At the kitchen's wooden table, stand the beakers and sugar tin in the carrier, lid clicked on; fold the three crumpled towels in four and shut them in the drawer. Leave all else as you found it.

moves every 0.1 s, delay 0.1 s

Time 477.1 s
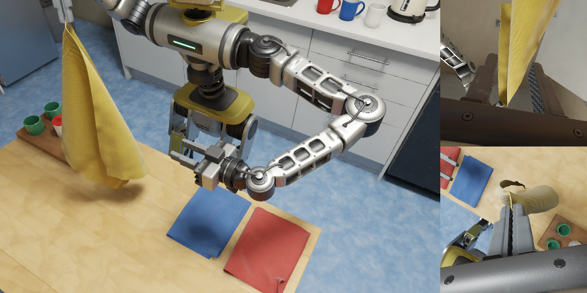C547 R424582412508592461401502484002e391567490 L476649388414503551449500414036e583628396

R500500500506516500500
R500500500507517500500
R500500500507517501500
R501500500506516501500 L500500500
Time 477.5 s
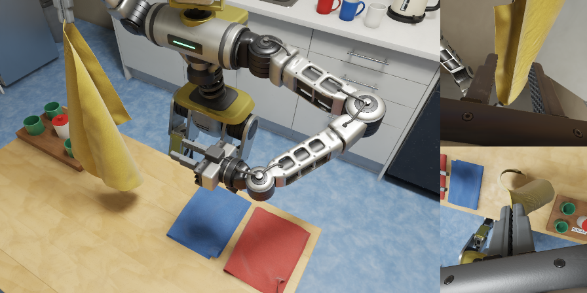C547 R424582412499595470400502510002e397564487 L476649388414503551449500414036e583628396

R500500500505515501500
R500500500504510500500
hold
R500500500500500500500
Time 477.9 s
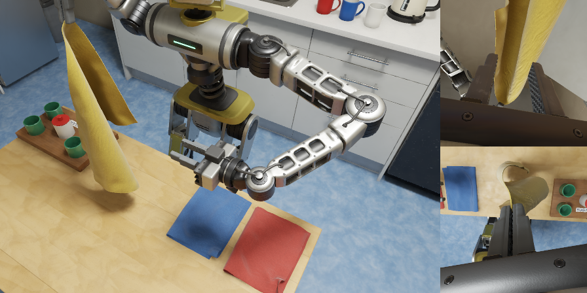C547 R424582412494597478404500527002e403562484 L476649388414503551449500414036e583628396

hold
hold
R500500499502507499500
R500500499504514497500
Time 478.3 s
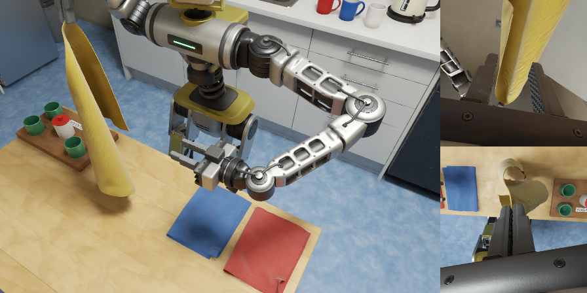C547 R424582412493597478404500528002e403562484 L476649388414503551449500414036e583628396

R500500500506517496500
R500500500506517496500
R500500499505516497500
R500500499505516497500
